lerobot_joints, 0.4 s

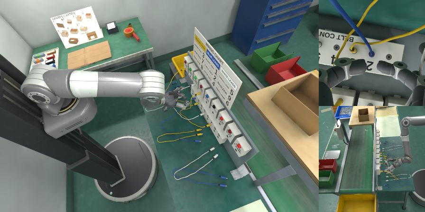R joints 30 94 27 104 25 -95 -101, 660 -46 851, 88 -22 -42, 18 97 -13, 16, tips 0 -21 158, 30 91 178, 0 18 160, -30 91 178. Torso joints 989. Base. Camera 286 -576 1781, 17 53 -83, 87 -48 -13
{"j1.pos": 30.0, "j2.pos": 94.2, "j3.pos": 26.5, "j4.pos": 104.2, "j5.pos": 24.8, "j6.pos": -94.6, "j7.pos": -100.5, "grip.pos": 10, "thumb_x.pos": 0.0, "thumb_y.pos": -20.7, "thumb_z.pos": 158.0, "index_x.pos": 30.3, "index_y.pos": 91.0, "index_z.pos": 177.9, "middle_x.pos": 0.0, "middle_y.pos": 18.3, "middle_z.pos": 160.1, "ring_x.pos": -30.3, "ring_y.pos": 90.9, "ring_z.pos": 177.9, "t1.pos": 988.6, "forward.pos": 0.0, "left.pos": 0.0, "turn_left.pos": 0.0}

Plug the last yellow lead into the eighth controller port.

{"j1.pos": 34.3, "j2.pos": 88.6, "j3.pos": 32.0, "j4.pos": 118.0, "j5.pos": 37.4, "j6.pos": -93.0, "j7.pos": -103.3, "grip.pos": 11, "thumb_x.pos": 0.0, "thumb_y.pos": -20.3, "thumb_z.pos": 158.6, "index_x.pos": 30.3, "index_y.pos": 90.9, "index_z.pos": 177.7, "middle_x.pos": 0.0, "middle_y.pos": 18.8, "middle_z.pos": 160.5, "ring_x.pos": -30.3, "ring_y.pos": 90.6, "ring_z.pos": 178.0, "t1.pos": 990.6, "forward.pos": 0.2, "left.pos": 0.0, "turn_left.pos": 0.0}
